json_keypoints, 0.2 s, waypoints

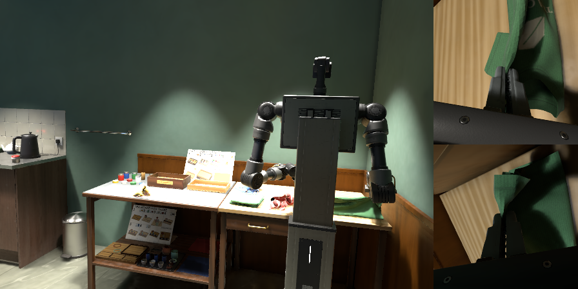R 386 -362 923, 65 -15 -74, -74 5 -67, 4. L 370 3 937, 48 -58 -66, -70 20 -68, 4. Base. Camera -1582 64 1423, 95 28 -12, 28 -96 3
{"right": {"points": [307.7, -343.4, 1012.2, 395.1, -362.2, 931.3, 377.4, -361.2, 915.5]}, "left": {"points": [312.6, 72.0, 1016.2, 361.5, 5.4, 928.4, 378.3, 0.5, 944.7]}, "base": [0.0, 0.0, 0.000]}

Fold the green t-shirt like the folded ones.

{"right": {"points": [302.6, -342.9, 1014.2, 389.4, -361.7, 932.7, 373.9, -360.7, 918.7]}, "left": {"points": [307.8, 72.0, 1017.8, 359.1, 5.0, 931.9, 373.4, 0.8, 946.2]}, "base": [31.5, 0.1, 0.014]}
